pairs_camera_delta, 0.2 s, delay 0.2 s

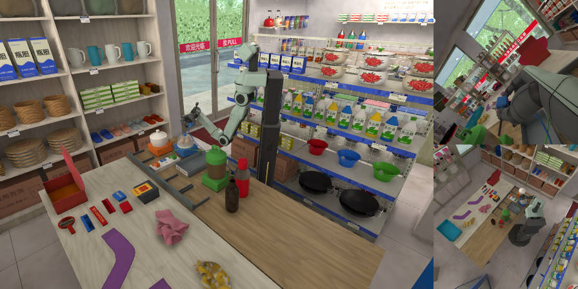R -197 -152 1747, 39 52 -76, -92 17 -36, 16, tips 18 30 149, 22 76 150, 8 54 75, -13 51 67. Base. Camera 1043, -1 -87 -49

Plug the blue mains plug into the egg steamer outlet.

position x=-44 y=+24 z=-4 rotation rx=+15.4 ry=+6.1 rz=+3.8 grip=-16 thumb thumb_x=+4 thumb_y=+30 thumb_z=-9 index index_x=+4 index_y=-27 index_z=-10 middle middle_x=+0 middle_y=+0 middle_z=+0 ring ring_x=+0 ring_y=+0 ring_z=+0 | base forward=+0 left=+0 turn_left=+0.0
